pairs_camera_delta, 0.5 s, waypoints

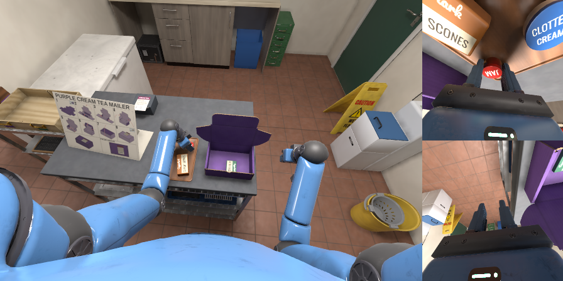R 329 81 769, 4 20 98, -99 -10 6, 30. L -118 29 950, 26 38 89, -55 -69 46, 41. Base. Camera 837, 0 -55 -84

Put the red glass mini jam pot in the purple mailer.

R: position x=+0 y=+0 z=+0 | L: position x=+0 y=-18 z=-27 grip=-10 | base forward=+0 left=+0 turn_left=+0.0
